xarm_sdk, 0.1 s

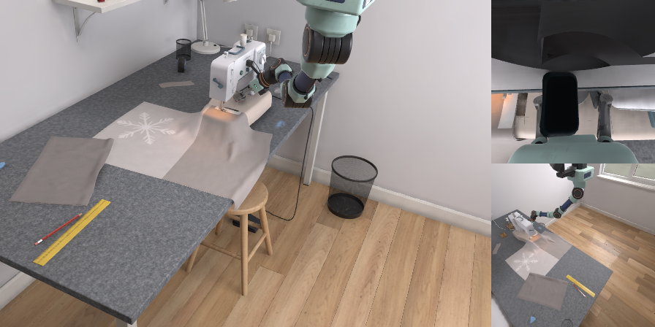R 451 -466 102, 74 0 -67, 0 -100 0, 55. Base. Camera -309 1245 969, 32 -77 -55, -90 -43 8
arm.set_servo_cartesian([450.8, -466.5, 101.6, 179.6, -48.1, 0.3])
arm.set_gripper_position(486)
base.move(0.0, 0.0, 0.0)

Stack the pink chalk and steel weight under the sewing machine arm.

arm.set_servo_cartesian([453.4, -466.4, 98.8, 179.5, -48.1, 0.3])
arm.set_gripper_position(387)
